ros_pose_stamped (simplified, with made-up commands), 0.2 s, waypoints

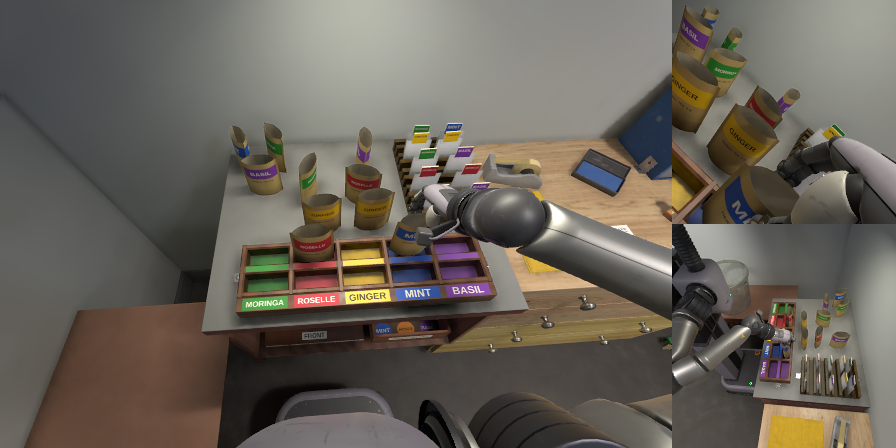R 412 -176 130, 6 18 -98, 100 2 6, 28, tips 13 17 105, 20 58 105, 6 57 106, -8 35 50. Base. Head -4 57. Camera 120 -7 590, 54 -4 -84, -7 -100 0
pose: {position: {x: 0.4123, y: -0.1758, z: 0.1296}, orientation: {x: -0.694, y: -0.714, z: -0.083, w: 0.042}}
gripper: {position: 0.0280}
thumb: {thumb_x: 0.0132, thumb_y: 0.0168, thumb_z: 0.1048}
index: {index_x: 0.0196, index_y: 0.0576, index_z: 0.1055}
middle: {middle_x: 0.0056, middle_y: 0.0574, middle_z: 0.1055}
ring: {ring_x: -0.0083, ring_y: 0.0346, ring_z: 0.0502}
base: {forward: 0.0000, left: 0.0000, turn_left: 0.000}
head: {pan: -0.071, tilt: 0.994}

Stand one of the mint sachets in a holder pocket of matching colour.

pose: {position: {x: 0.4115, y: -0.1757, z: 0.1101}, orientation: {x: -0.693, y: -0.714, z: -0.084, w: 0.041}}
gripper: {position: 0.0131}
thumb: {thumb_x: 0.0132, thumb_y: 0.0229, thumb_z: 0.1038}
index: {index_x: 0.0199, index_y: 0.0547, index_z: 0.1053}
middle: {middle_x: 0.0053, middle_y: 0.0538, middle_z: 0.1046}
ring: {ring_x: -0.0083, ring_y: 0.0346, ring_z: 0.0501}
